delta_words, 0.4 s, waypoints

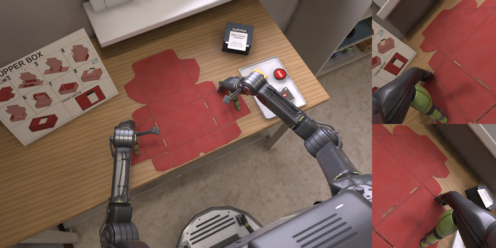R 185 1082 558, 10 99 -13, -57 16 81, 96, tips 15 -12 123, 21 106 124, 4 107 125, -13 107 122, -28 104 102. L -194 1081 379, 3 99 -16, 26 -16 -95, 96, tips 15 12 123, 21 -106 124, 5 -108 125, -13 -107 122, -28 -104 102. Base. Camera 1885, 1 92 38, 100 -1 0

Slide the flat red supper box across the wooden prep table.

R right 5 down 3 near 69 tipaway 0t500500500i500500500m501495502r500500500l500500500 L right 5 down 2 near 70 tipnear 1t500500500i500500500m499504501 B500500500
